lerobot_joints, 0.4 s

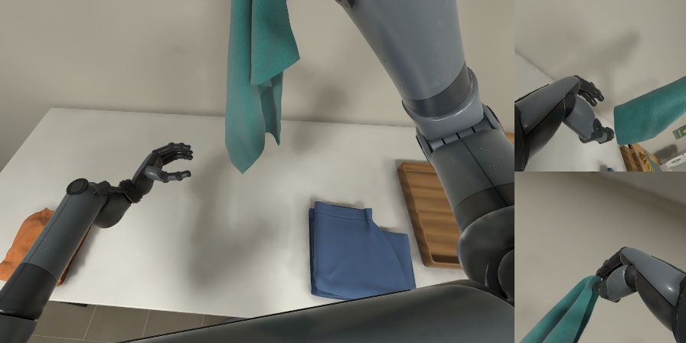R joints 55 39 -18 137 16 -89 45, 531 -92 1571, 77 17 -62, 60 13 79, 0, tips 18 45 121, 25 62 126, 6 56 124, -13 51 121. L joints 1 36 -15 95 130 -39 -6, 530 113 1082, -3 -100 1, -100 3 0, 59, tips 17 -9 124, 27 -84 125, 6 -85 125, -16 -85 121. Torso joints 867. Base. Head -9 56. Camera 120 -11 1609, 55 -9 -83, -16 -99 0
{"right_j1.pos": 55.5, "right_j2.pos": 38.6, "right_j3.pos": -17.9, "right_j4.pos": 137.0, "right_j5.pos": 16.0, "right_j6.pos": -89.4, "right_j7.pos": 45.5, "right_grip.pos": 0, "right_thumb_x.pos": 18.4, "right_thumb_y.pos": 45.2, "right_thumb_z.pos": 120.7, "right_index_x.pos": 24.8, "right_index_y.pos": 61.6, "right_index_z.pos": 126.1, "right_middle_x.pos": 5.6, "right_middle_y.pos": 56.0, "right_middle_z.pos": 124.3, "right_ring_x.pos": -12.9, "right_ring_y.pos": 50.6, "right_ring_z.pos": 120.6, "left_j1.pos": 1.2, "left_j2.pos": 36.4, "left_j3.pos": -15.3, "left_j4.pos": 95.2, "left_j5.pos": 130.1, "left_j6.pos": -39.1, "left_j7.pos": -5.5, "left_grip.pos": 61, "left_thumb_x.pos": 16.8, "left_thumb_y.pos": -9.0, "left_thumb_z.pos": 123.6, "left_index_x.pos": 27.0, "left_index_y.pos": -84.2, "left_index_z.pos": 124.7, "left_middle_x.pos": 5.6, "left_middle_y.pos": -84.7, "left_middle_z.pos": 124.5, "left_ring_x.pos": -16.0, "left_ring_y.pos": -84.7, "left_ring_z.pos": 120.7, "t1.pos": 866.5, "forward.pos": 0.0, "left.pos": 0.0, "turn_left.pos": 0.0, "pan.pos": -9.0, "tilt.pos": 56.1}

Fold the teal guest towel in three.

{"right_j1.pos": 55.5, "right_j2.pos": 38.6, "right_j3.pos": -17.9, "right_j4.pos": 137.0, "right_j5.pos": 16.0, "right_j6.pos": -89.5, "right_j7.pos": 45.5, "right_grip.pos": 0, "right_thumb_x.pos": 21.7, "right_thumb_y.pos": 70.2, "right_thumb_z.pos": 107.1, "right_index_x.pos": 22.8, "right_index_y.pos": 36.7, "right_index_z.pos": 115.9, "right_middle_x.pos": 5.6, "right_middle_y.pos": 46.6, "right_middle_z.pos": 119.4, "right_ring_x.pos": -13.0, "right_ring_y.pos": 50.5, "right_ring_z.pos": 120.6, "left_j1.pos": 1.2, "left_j2.pos": 36.4, "left_j3.pos": -15.2, "left_j4.pos": 95.2, "left_j5.pos": 130.1, "left_j6.pos": -39.1, "left_j7.pos": -5.5, "left_grip.pos": 61, "left_thumb_x.pos": 16.9, "left_thumb_y.pos": -9.2, "left_thumb_z.pos": 123.5, "left_index_x.pos": 26.9, "left_index_y.pos": -84.4, "left_index_z.pos": 124.7, "left_middle_x.pos": 5.6, "left_middle_y.pos": -84.3, "left_middle_z.pos": 124.6, "left_ring_x.pos": -15.9, "left_ring_y.pos": -84.4, "left_ring_z.pos": 120.8, "t1.pos": 866.6, "forward.pos": 0.0, "left.pos": 0.0, "turn_left.pos": 0.0, "pan.pos": -9.0, "tilt.pos": 56.0}
